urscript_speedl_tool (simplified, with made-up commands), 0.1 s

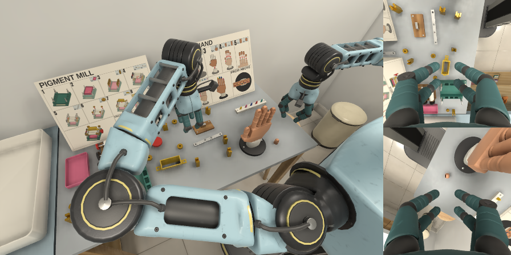R 353 521 464, -1 100 -4, -83 1 55, 26, tips 18 -21 131, 19 21 131, -19 21 131, -19 -21 131. L -23 439 366, 2 100 1, 38 0 -92, 25, tips 18 21 131, 19 -21 131, -19 -21 131, -19 21 131. Base. Camera 676, -3 79 62, 100 3 0

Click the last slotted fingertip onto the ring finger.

right: speedl(in_tool([0.010, 0.004, 0.183, 0.00, 0.00, 0.00]), a=5)
right: rq_move(195)
right: set_thumb([0.000, 0.000, 0.000])
right: set_index([0.000, 0.000, 0.000])
right: set_middle([0.000, 0.000, 0.000])
right: set_ring([0.000, 0.000, 0.000])
left: speedl(in_tool([0.000, 0.000, 0.000, 0.00, 0.00, 0.00]), a=5)
left: rq_move(198)
left: set_thumb([0.000, 0.000, 0.000])
left: set_index([0.000, 0.000, 0.000])
left: set_middle([0.000, 0.000, 0.000])
left: set_ring([0.000, 0.000, 0.000])
set_base([0.000, 0.000, 0.00])
